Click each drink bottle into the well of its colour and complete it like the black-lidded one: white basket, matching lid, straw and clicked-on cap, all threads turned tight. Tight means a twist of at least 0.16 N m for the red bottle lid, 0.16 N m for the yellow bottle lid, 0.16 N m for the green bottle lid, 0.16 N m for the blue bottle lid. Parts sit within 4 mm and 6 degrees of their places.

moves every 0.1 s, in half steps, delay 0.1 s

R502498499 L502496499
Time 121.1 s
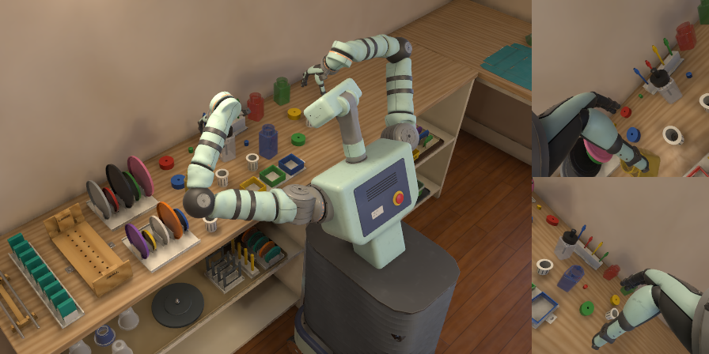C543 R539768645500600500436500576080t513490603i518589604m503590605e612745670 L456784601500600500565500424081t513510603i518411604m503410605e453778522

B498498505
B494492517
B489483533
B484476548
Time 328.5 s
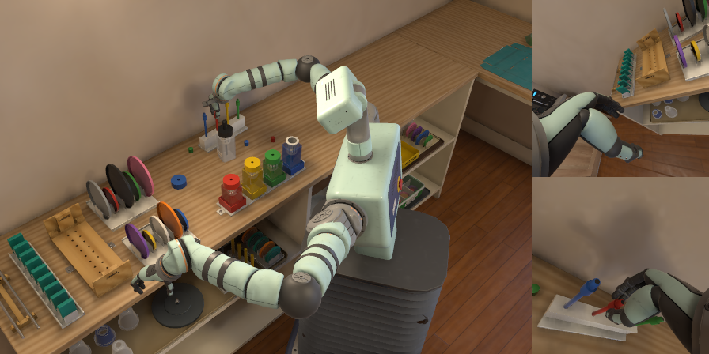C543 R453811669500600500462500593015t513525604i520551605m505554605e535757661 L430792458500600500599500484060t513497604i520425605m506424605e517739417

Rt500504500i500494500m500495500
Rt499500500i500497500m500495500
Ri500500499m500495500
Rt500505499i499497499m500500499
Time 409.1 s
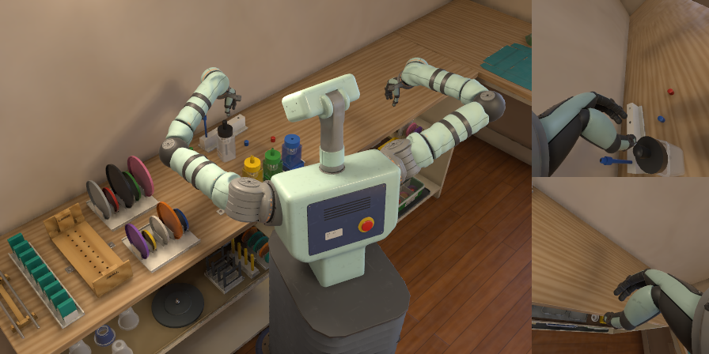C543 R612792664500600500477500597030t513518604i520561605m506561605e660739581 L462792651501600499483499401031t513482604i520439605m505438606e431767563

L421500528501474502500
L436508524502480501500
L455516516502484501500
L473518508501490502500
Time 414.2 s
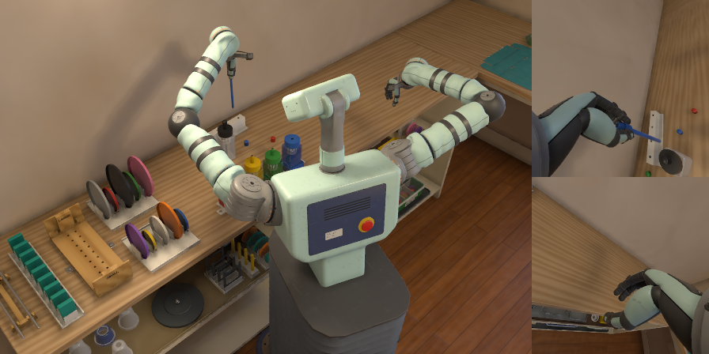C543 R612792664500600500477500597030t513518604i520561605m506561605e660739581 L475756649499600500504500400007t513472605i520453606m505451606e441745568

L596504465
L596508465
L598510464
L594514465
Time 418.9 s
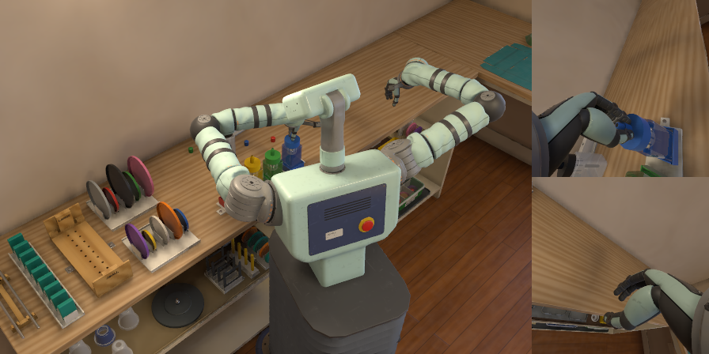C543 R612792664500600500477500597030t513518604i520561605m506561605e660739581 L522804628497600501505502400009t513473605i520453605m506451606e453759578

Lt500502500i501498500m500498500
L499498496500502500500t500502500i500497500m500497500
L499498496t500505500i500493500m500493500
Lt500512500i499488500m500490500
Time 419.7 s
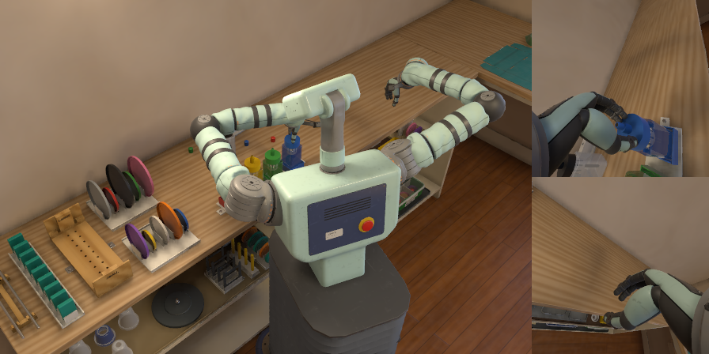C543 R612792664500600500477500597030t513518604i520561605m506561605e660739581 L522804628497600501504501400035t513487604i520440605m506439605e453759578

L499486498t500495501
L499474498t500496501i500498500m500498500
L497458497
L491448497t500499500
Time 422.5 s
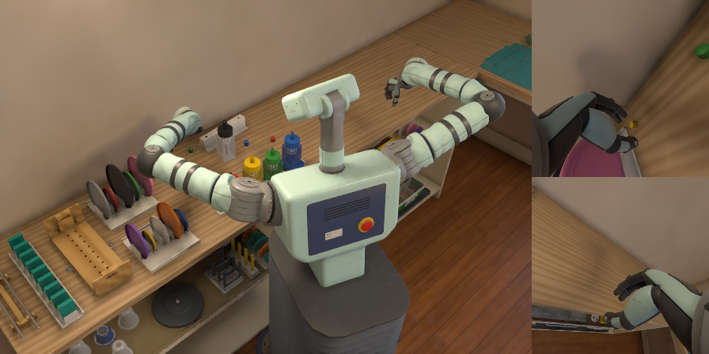C543 R612792664500600500477500597030t513518604i520561605m506561605e660739581 L402822618481593470584499445034t513484605i520437605m506437605e419764546

L442530495497486503500
L461530495499490502500
L479522498
L491514498
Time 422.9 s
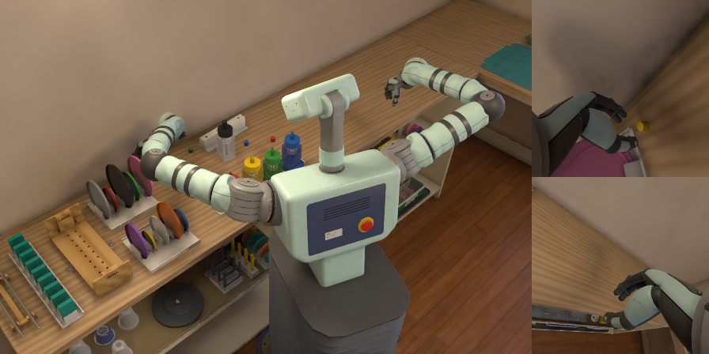C543 R612792664500600500477500597030t513518604i520561605m506561605e660739581 L391829617482592466589500454034t513484605i520437605m506437605e421769548

L498506499500500500500
hold
hold
hold
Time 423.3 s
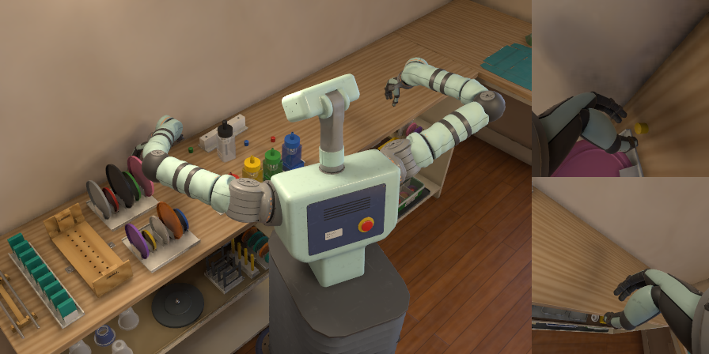C543 R612792664500600500477500597030t513518604i520561605m506561605e660739581 L390831618482592465589500454034t513484605i520437605m506437605e421769549

hold
L501504496
L501512496
L501522496
L501528498t500496500i500503500m500503500
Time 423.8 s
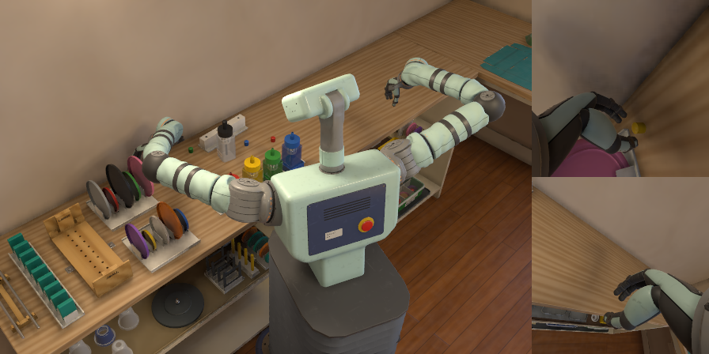C543 R612792664500600500477500597030t513518604i520561605m506561605e660739581 L390834617482592465589500454034t513484605i520437605m506437605e421771549

L501524498t500494500i500505500m500505500
L501512498i500505500
L501504498t500495500i500506500m500505500
Lt500495500i500506500m500505500
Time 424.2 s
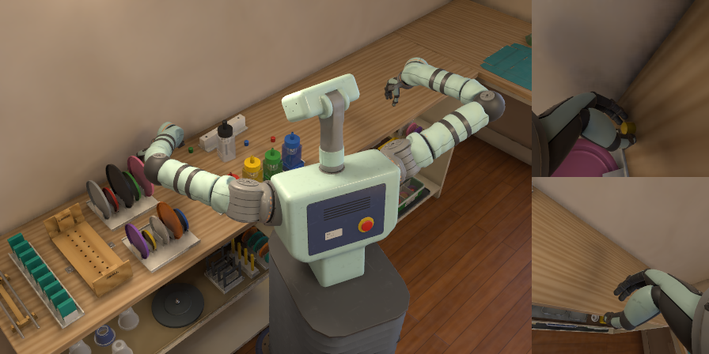C543 R612792664500600500477500597030t513518604i520561605m506561605e660739581 L390838617482592465589500454023t513478605i520443605m506443605e422773550

Lt500495500i500506500m500505500
Lt500496500i500506500m500505500
Lt500495500i500506500m500505500
Lt500499500i500501500m500505500
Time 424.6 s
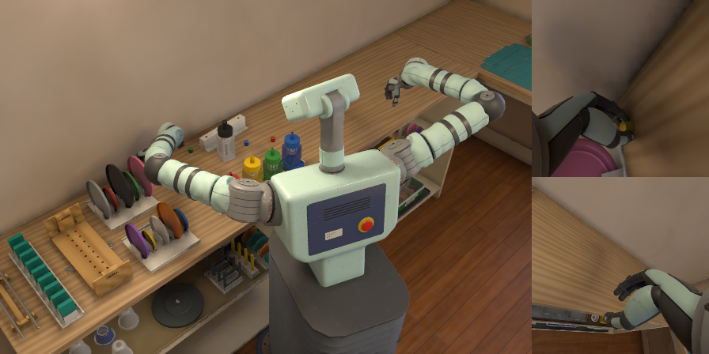C543 R612792664500600500477500597030t513518604i520561605m506561605e660739581 L390838617482592465589500454013t513475605i520449606m506448605e422773550

Lt500496499i499503499m499501499
Lt501490497i499505498m499503498
Lt501483494i498508497m499505497
Lt502482494i498509497m500507497
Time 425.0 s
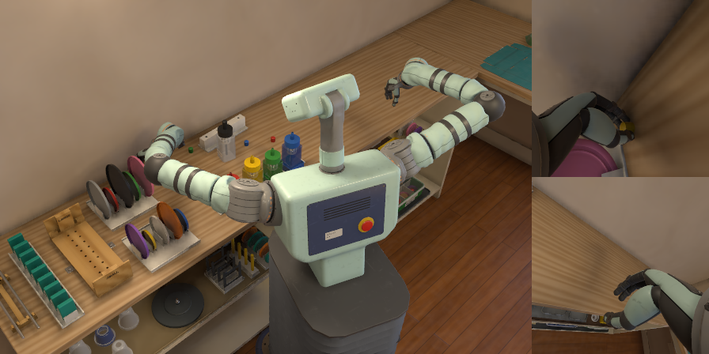C543 R612792664500600500477500597030t513518604i520561605m506561605e660739581 L390838617482592465589500454011t513473605i520450605m505449605e422773550

L499496496t501489496i499506498m500505498
L499488496
L503476497
L519460494500504500500
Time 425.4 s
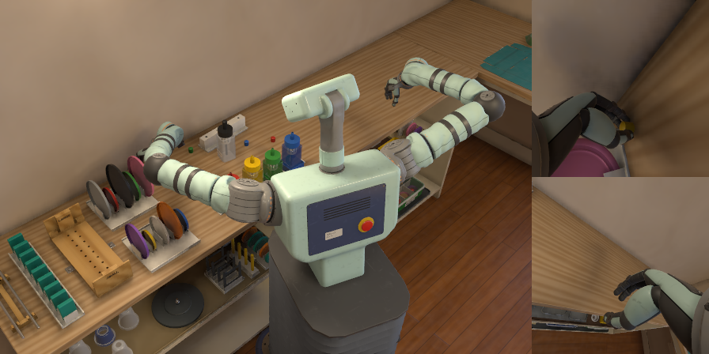C543 R612792664500600500477500597030t513518604i520561605m506561605e660739581 L390836617482592465589500454010t513473604i520450605m505449605e421772549

L537446491500508500500
L559442486500512500500t501488497i499507498
L576444481500514500500t502487496m500506497e488462483
L586448480500516500500t502485495i498508497m500507497e492462488
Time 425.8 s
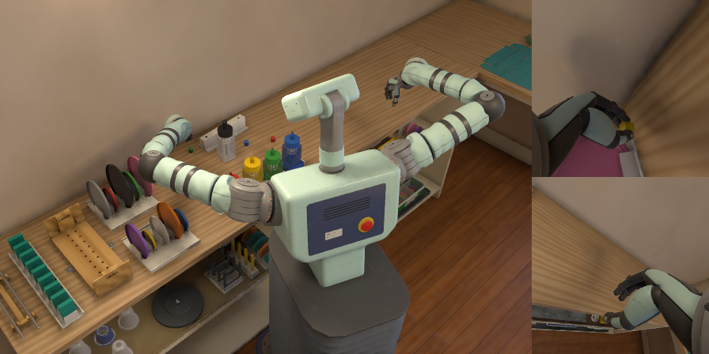C543 R612792664500600500477500597030t513518604i520561605m506561605e660739581 L402825615479592468584501446010t512473604i521451606m505449605e418764544

L590454481500518500500t502484495i498508497
L592454480499518498500
L592456479498518499500
L594458478498518499500
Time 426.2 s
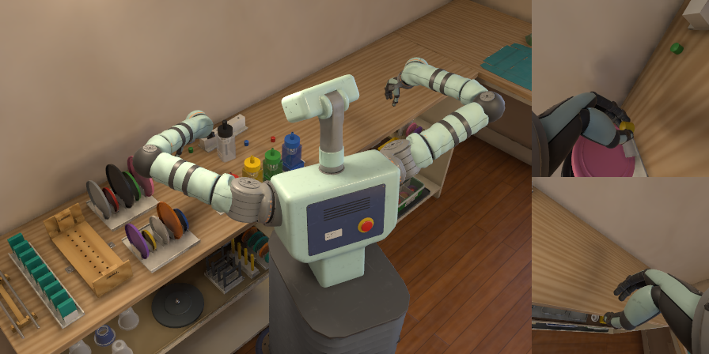C543 R612791664500600500477500597030t513518604i520561605m506561605e660740581 L422815611474592471576501435010t513472604i521451605m506449605e417758542

L592458480499518498500
L592456480499518498500
L594458478498518499500
L594458478498518499500
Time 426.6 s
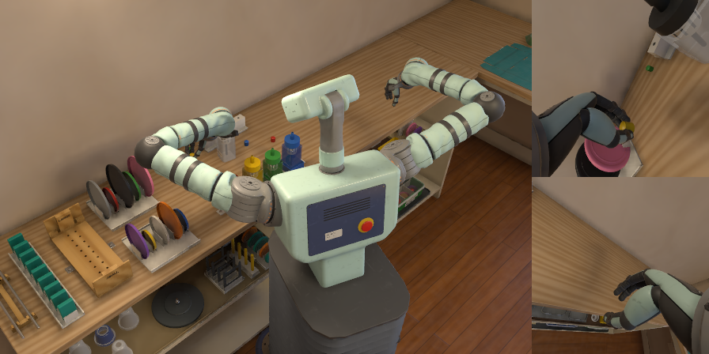C543 R612792664500600500477500597030t513518604i520561605m506561605e660740581 L442807607470592475566501425010t513472604i521451605m506449605e420751546

L594456480500518500500
L592456480500518500500
L592458479498518499500
L594458478498520499500
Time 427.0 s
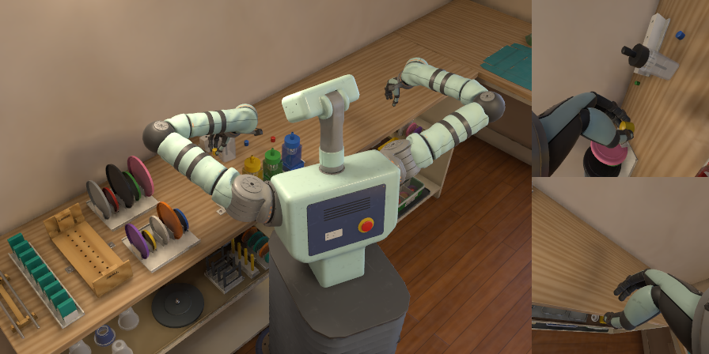C543 R612792664500600500477500597030t513518604i520561605m506561605e660740581 L462798603467592479555500416010t513472604i521451605m506449605e427741553

L592460479499520498500
L584466481499516498500
L576474483500514500500e546472534
L562488485500512500500
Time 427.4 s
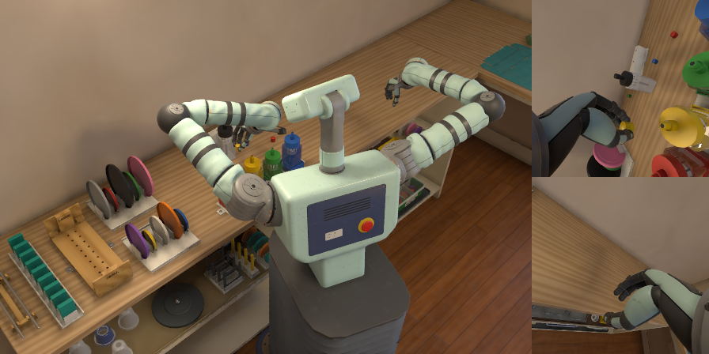C543 R612792664500600500477500597030t513518604i520561605m506561605e660740581 L481791599464592484543501410010t513472604i521451605m506449605e438732560

L547500488499510498500
L527508492499506498500
L513508494
L503504495
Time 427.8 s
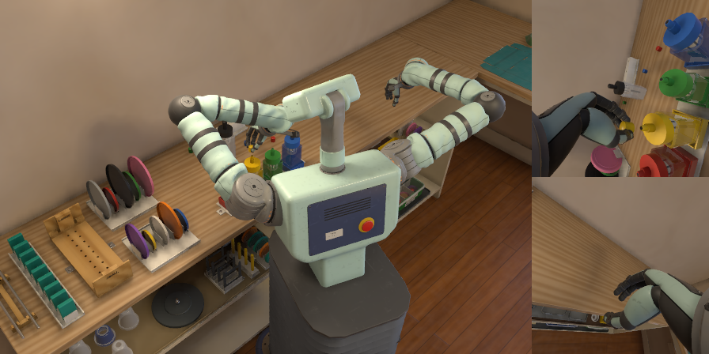C543 R612792664500600500477500597030t513518604i520561605m506561605e660740581 L488792598464592485539500408010t513472604i521451605m506449605e443731564

L499500496
Lt503484495i498509497
hold
L499498498
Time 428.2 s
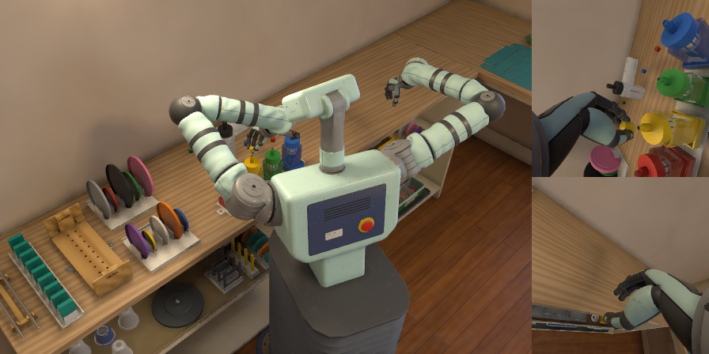C543 R612792664500600500477500597030t513518604i520561605m506561605e660740581 L488793598464592485539500408010t513472604i521451606m506449605e443731564

L503500495506502505500
L504504493510502512500
L506506492513500517500
L510508491516500518500
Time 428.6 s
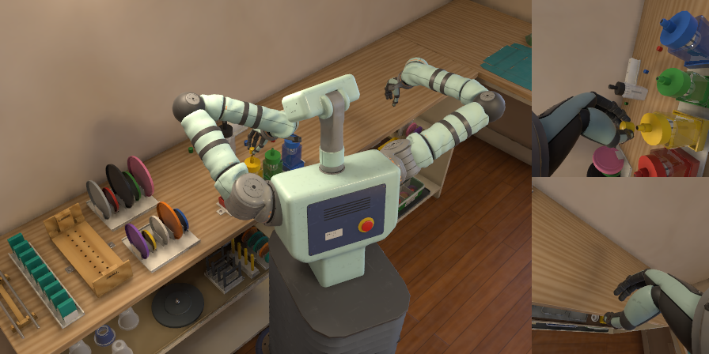C543 R612792664500600500477500597030t513518604i520561605m506561605e660740581 L489794597457590491538509408010t513472605i521451606m506449605e448728566

L510506493515500516500
L505506494513500515500
L499506496e527486506
L493504498e508494500
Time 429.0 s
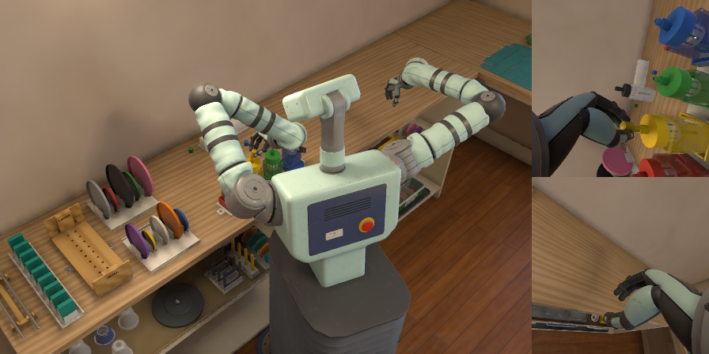C543 R612792664500600500477500597030t513518604i520561605m506561605e660740581 L490796597448585499536521409010t513472605i521451606m506449605e458724569

L493504498
L493504498
L494502500
L496502499499500498500
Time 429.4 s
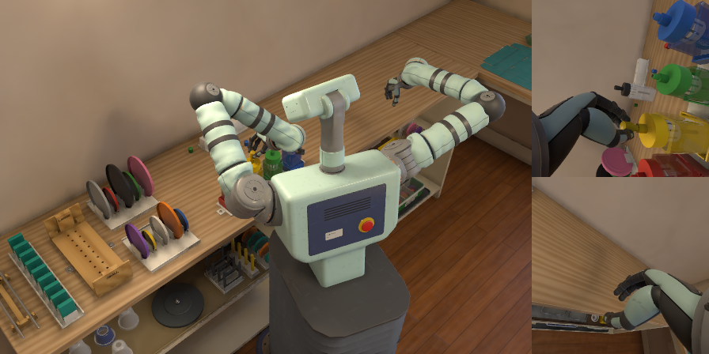C543 R612792664500600500477500597030t513518604i520561605m506561605e660740581 L488797597448585499536521409010t513472605i521451606m506449605e457724569

L496500499496500487500
L494498500491500476500
L489498499489500470500
L489498499489500470500
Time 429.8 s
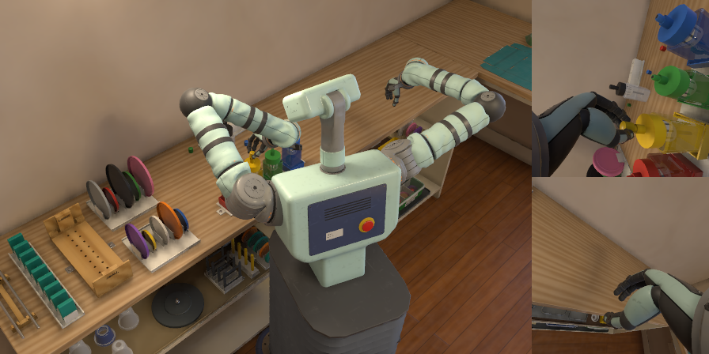C543 R612792664500600500477500597030t513518604i520561605m506561605e660740581 L488798597462592493538509408010t513472605i521451606m506449605e446730565

L496500499494500481500
L501502498
hold
hold
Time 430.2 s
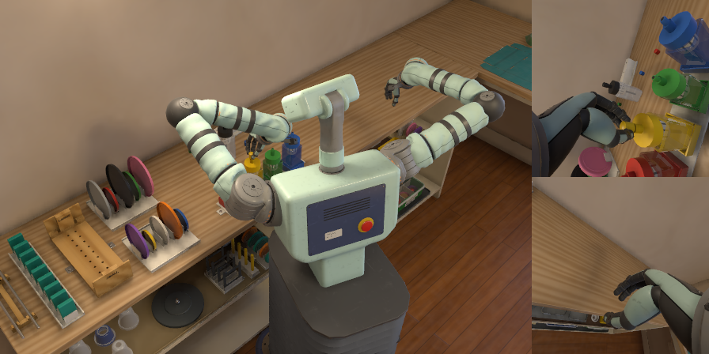C543 R612792664500600500477500597030t513518604i520561605m506561605e660740581 L488798597470595491539503408010t513472605i521451606m506449605e441733563

hold
hold
hold
hold
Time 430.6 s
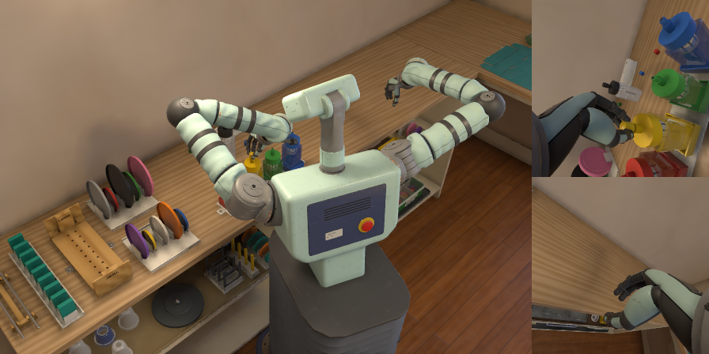C543 R612792664500600500477500597030t513518604i520561605m506561605e660740581 L488798597470595491539504408010t513472605i521451606m506449605e441733563

L499500498
L499502496
L499504496
Lt502488496i498507497m499505498
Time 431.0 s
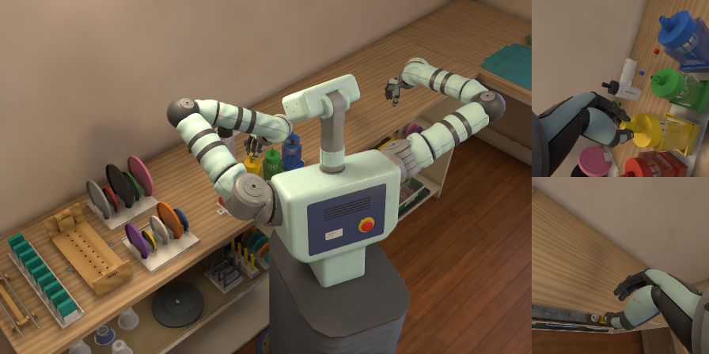C543 R612792664500600500477500597030t513518604i520561605m506561605e660740581 L488799597469595491539504408010t513472605i521451606m506449605e441733564

Lt501496499i499502499m500502499
Lt500501500i500499500m500499500
L499500498t500501500i500499500
Lt500501500i500498500m500498500
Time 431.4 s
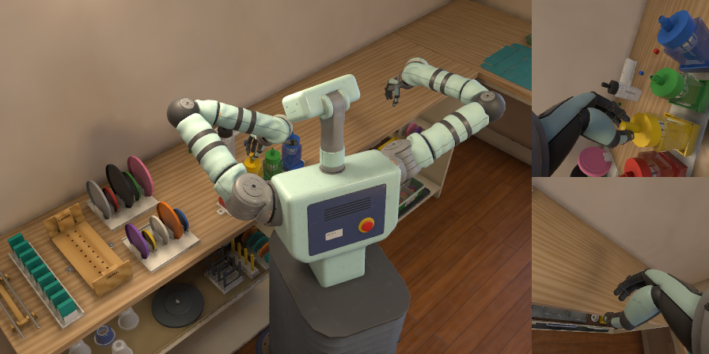C543 R612792664500600500477500597030t513518604i520561605m506561605e660740581 L488799597470595491539504408013t513474605i521449606m506448605e441733564

Lt500502500i500497500m500497500
Lt500505500i500493500m500494500
Lt500506500m500494500
Lt500504500m500497500
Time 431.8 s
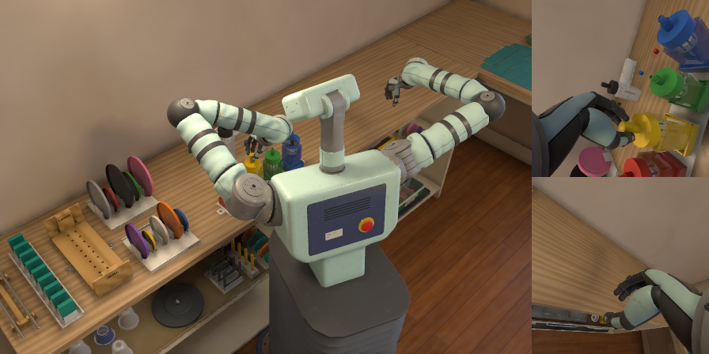C543 R612792664500600500477500597030t513518604i520561605m506561605e660740581 L488800597470595491539504408022t513478605i521444606m506443605e441733564

hold
L499496496
L499484496e491504497
L498470499501500498500i499500500e488496489
L497476497503500489500
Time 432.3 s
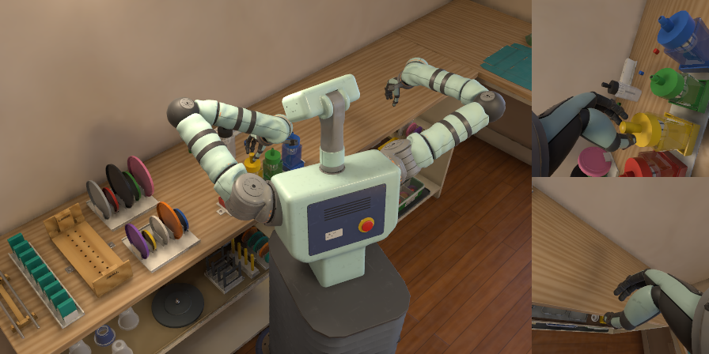C543 R612792664500600500477500597030t513518604i520561605m506561605e660739581 L488798597470595491539503408025t513480605i521442606m506442605e440733562

L497486497506502479500
L494492495509502474500
L493492496508500472500
L495492497508500472500t500499500
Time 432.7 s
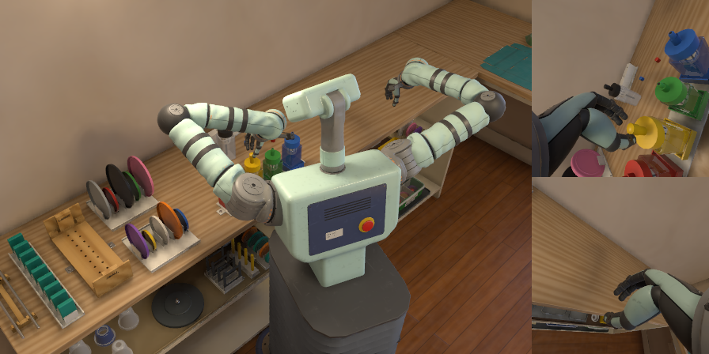C543 R612792664500600500477500597030t513518604i520561605m506561605e660739581 L488795597485599496539502408026t513480605i520442606m506442605e431737556

L497494497507500475500
L497496497506500484500
hold
L499496498500500500500
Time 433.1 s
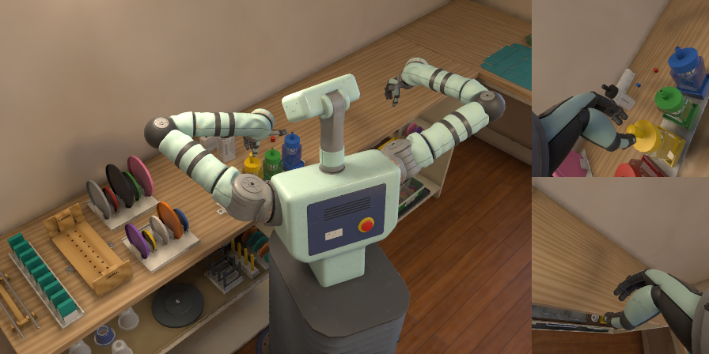C543 R612792664500600500477500597030t513518604i520561605m506561605e660739581 L487794597500600500539500408025t513479605i520442606m506442605e426741551

Lt500496500i500503500m500502500
Lt500494500i500506500m500504500
Lm500504501
L499498496t500494500i500506500m500504501
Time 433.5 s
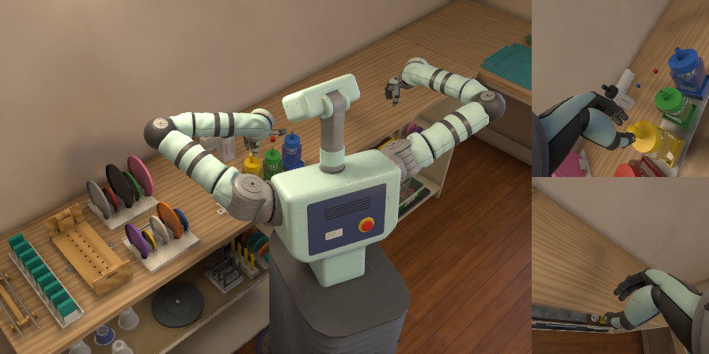C543 R612792664500600500477500597030t513518604i520561605m506561605e660739581 L487794597500600500539500408018t513475605i520446606m506444605e426741551

Lt500495500i500506500m500505500
Lt500495500m500506500
Lt500497499i500502499m500503499
Lt501492497i500504498m500505498
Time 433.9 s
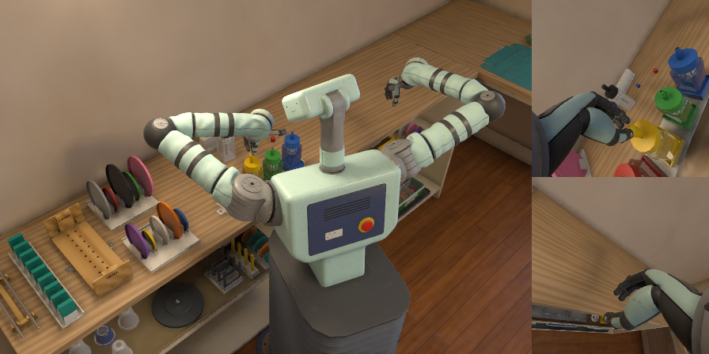C543 R612792664500600500477500597030t513518604i520561605m506561605e660739581 L487794597500600500539500408006t513470605i520452606m506450606e426741551

Lt500499500i500501500m500502500
L499502498
L499506498
L499510496
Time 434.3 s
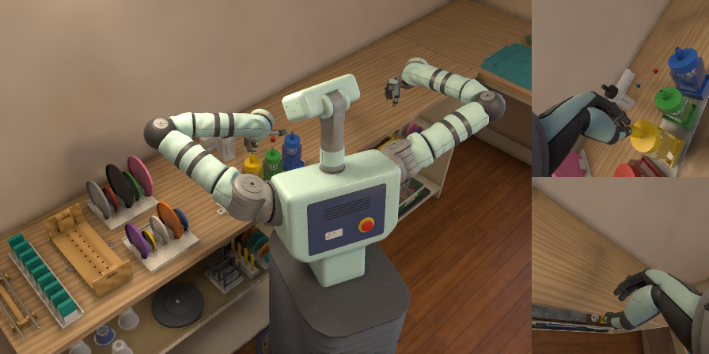C543 R612792664500600500477500597030t513518604i520561605m506561605e660739581 L487795597500600500539500408002t513468604i520453605m506453605e426742551

L499512496
L499514496
L499520496
L499524496
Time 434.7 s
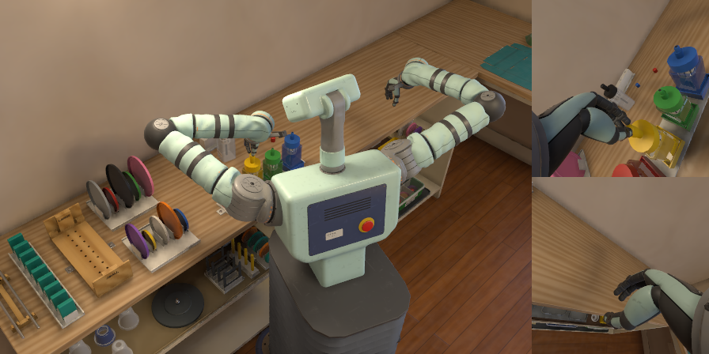C543 R612791664500600500477500597030t513518604i520561605m506561605e660739581 L488796597500600501539501408003t513469605i520453605m505452605e426742552

L499524496
L498526499m500501501
L498528499
hold
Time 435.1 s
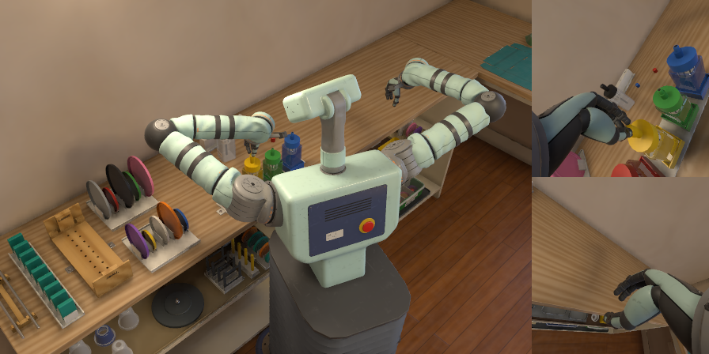C543 R612792664500600500477500597030t513518604i520561605m506561605e660740582 L488796598499600501539501408004t513469605i520453605m505452604e426743552

hold
hold
L498528494t500498499m500502502
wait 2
Lt500495499i500502499m500500501
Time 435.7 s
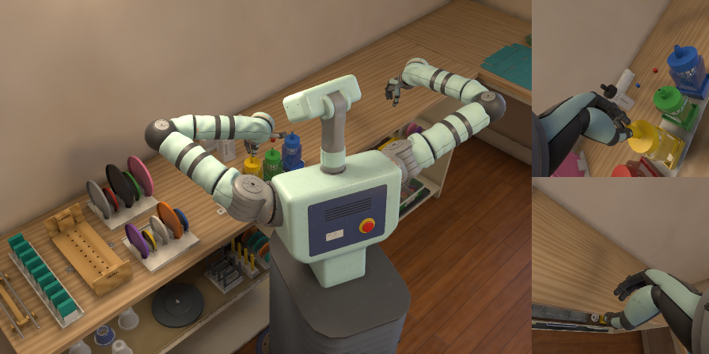C543 R612792664500600500477500597030t513518604i520561605m506561605e660740582 L488796598499600501539502408005t513470604i520453605m505453604e426743552

L498528494t501492498i500504499m500501500
hold
hold
L497516497i499502499
